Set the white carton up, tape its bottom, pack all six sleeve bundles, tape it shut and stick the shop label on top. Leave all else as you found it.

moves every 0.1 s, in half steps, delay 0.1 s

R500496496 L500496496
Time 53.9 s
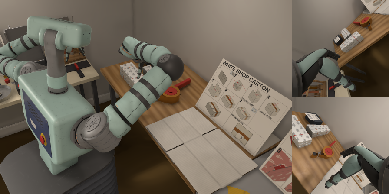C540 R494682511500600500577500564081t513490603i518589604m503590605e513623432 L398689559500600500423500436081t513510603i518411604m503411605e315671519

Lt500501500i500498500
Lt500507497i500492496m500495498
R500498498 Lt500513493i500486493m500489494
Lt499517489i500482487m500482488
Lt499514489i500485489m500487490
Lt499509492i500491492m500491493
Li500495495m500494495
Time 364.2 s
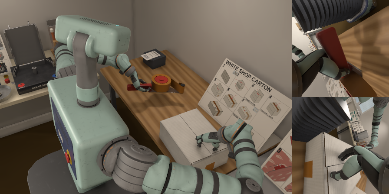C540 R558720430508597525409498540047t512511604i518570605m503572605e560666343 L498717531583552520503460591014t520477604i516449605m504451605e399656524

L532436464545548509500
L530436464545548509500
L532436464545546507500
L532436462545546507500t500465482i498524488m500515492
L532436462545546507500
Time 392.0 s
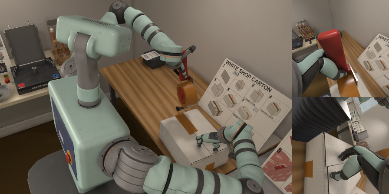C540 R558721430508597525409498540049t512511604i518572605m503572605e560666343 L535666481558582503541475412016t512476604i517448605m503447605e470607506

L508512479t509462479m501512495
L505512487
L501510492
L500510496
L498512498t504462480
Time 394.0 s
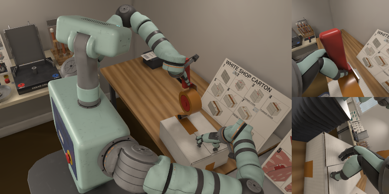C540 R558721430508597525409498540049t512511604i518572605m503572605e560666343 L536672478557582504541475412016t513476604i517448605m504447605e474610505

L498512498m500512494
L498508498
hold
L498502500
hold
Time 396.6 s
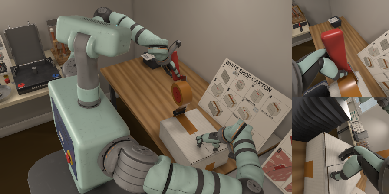C540 R558721430508597525409498540049t511510604i518572605m503572605e560666343 L526676500569568477534440427016t511476604i517448605m503447605e435624527

L456560592440500473500
L460574585440500471500
L467584576442500471500
L473592566444498472500t511463480i499525487m500515494
L478600555447498474500
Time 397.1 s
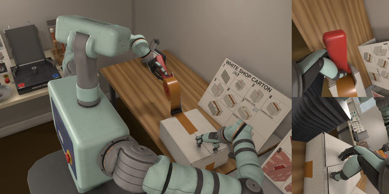C540 R558721430508597525409498540049t512510604i518571605m503572605e560666343 L516696522581528449514405471016t508475604i517448605m504445605e414638528

L485600540449498476500
L489594527455498477500
L495580513463498480500t512463480m501515494
L498564502470498483500
L500546496477498489500
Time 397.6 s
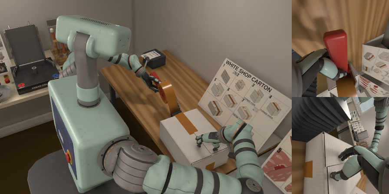C540 R558721430508597524409498540049t512510604i518571605m503572605e560666343 L513720531584490446495401511016t510475604i519449605m503445605e418664528

L501532492485498494500
L505516489492498497500t512463479
L507504487
L505498489496500498500
hold
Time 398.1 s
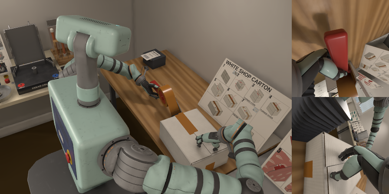C540 R558721430508597525409498540049t512510604i518571605m503572605e560666343 L513726530583481448490403520016t512476604i519449605m504446605e420670527

hold
L498498496
L494502501t511462479
L494510503e512506499
L496516502
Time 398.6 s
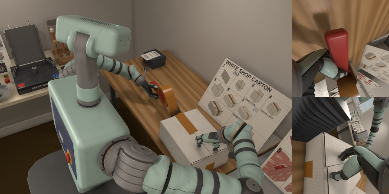C540 R558721430508597525409498540049t512510604i518572605m503572605e560666343 L513728531583480448490403521016t512476604i519449605m504446605e420671527

L502520498
L503518492
L505508487
L506500485
L505498489
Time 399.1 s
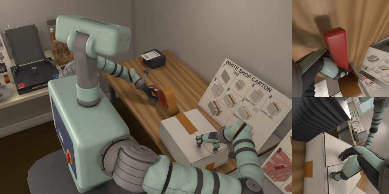C540 R558721430508597524409498540049t512510604i518572605m503572605e560666343 L513733530583480448490403521016t515476604i519448605m504447605e422674526

Lm500511496
hold
hold
L500496498
L496500502
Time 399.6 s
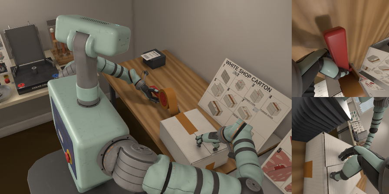C540 R558721430508597524409498540050t512509604i518571605m503572605e560666343 L513734530583480448490403521016t516476604i519448605m503448605e422675525

L496500504
L496496504
L500494498
L501494492
L505496487
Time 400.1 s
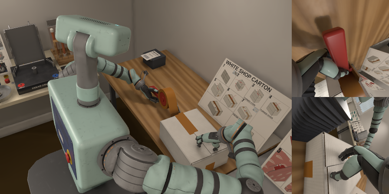C540 R558721430508597525409498540049t512510604i518572605m503572605e560666343 L513734531583480448490403521016t516476604i519448605m503448605e422675525

L506496485
L505494489t505462479i497526487
hold
hold
L503494490
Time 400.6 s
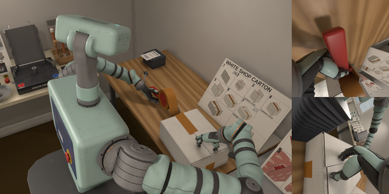C540 R558721430508597524409498540050t512509604i518571605m503572605e560666343 L513734530583480448490403521016t516476604i519448605m503448605e422675525

hold
L503494494
L496494504
L488490520
L478472537502500502500
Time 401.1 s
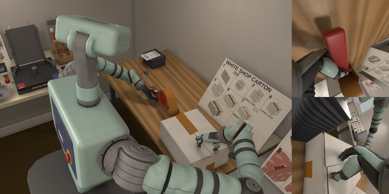C540 R558721430508597525409498541050t512509604i518572605m503572605e560666343 L512734532583480448490403521016t514476604i519448605m503447605e422675525

L473456545503496506500
L472456536489488511500
L472464519474478517500
L474478503460472523500
L475490495450466524500
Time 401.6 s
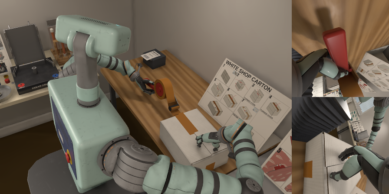C540 R558721430508597525409498540050t512509604i518571605m503572605e560666343 L505726540592486464500407536016t514476604i519448605m503447605e415665527

L477494493448464524500
L477496493448464524500
L479496492448466522500
L479496490448466522500e488476501
L479494492448464522500t502462480e488474501
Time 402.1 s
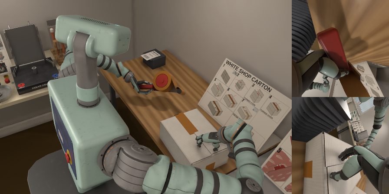C540 R558721430508597524409498540050t512509604i518571605m503572605e560666343 L499726540600501502499435576015t519476604i519448605m503449605e409659527

L479492492448464524500
L479492492448466524500
L479492494450466522500
L479494496450466522500t498462479m501508496
L481494496450466522500
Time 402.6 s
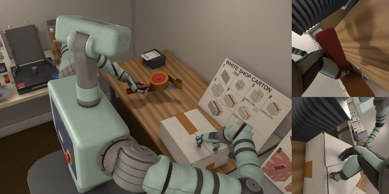C540 R558721430508597524409498540050t512509604i518571605m503572605e560666343 L492727540590533528479476595015t519476604i519448605m503450605e404651527

L483504496454468521500
L487520495462474519500
L492544497477484511500t497463480
L498560498492492503500
L498554498
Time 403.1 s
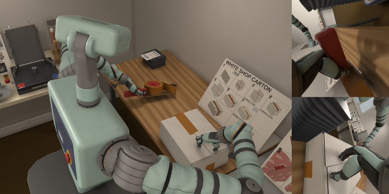C540 R558721430508597524409498540050t512509604i518571605m503572605e560666343 L489737540577555532461501592015t518476604i519448605m504449605e406655527

L498540496
L500528496
L500520496
hold
Lt501463480m500512495
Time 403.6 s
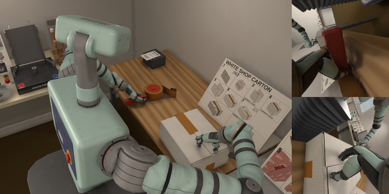C540 R558721430508597525409498540050t512509604i518571605m503572605e560666343 L489745540578554533461500592016t514475604i519448606m504447605e407662526

L500496498500500500500
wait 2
L502498498t501471488i498521491m500509497
Lt500489497i499507498m500503499
L500498498500500502500t500501500i501500500m500499500
L500496498t501501500i502499500
Lt501501500i501498500m500498500
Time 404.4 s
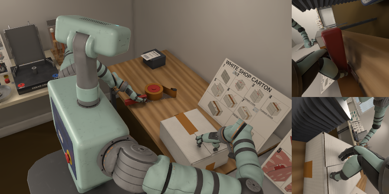C540 R558721430508597525409498540050t512509604i518571605m503572605e560666343 L489745540577554533461500592019t513477604i518446606m504445606e408662526

Lt501502500i501498500m500498500
Lt500505500i501495500m500494500
Lt500509499i500491499m500491499
Lt499507500m500493500
Lt500503500i499496500
